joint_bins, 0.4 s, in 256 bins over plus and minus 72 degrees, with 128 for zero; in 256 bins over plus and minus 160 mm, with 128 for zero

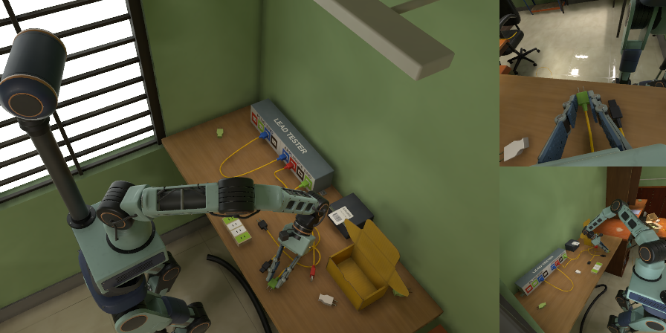R joints 47 63 33 82 -54 87 -14, 374 -307 40, -62 -22 -75, -34 94 1, 26. Torso joints 360. Base. Camera -63 -806 1378, 35 54 -76, 85 -53 1

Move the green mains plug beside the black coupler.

128 129 128 128 128 128 128 0 128 128 128 128
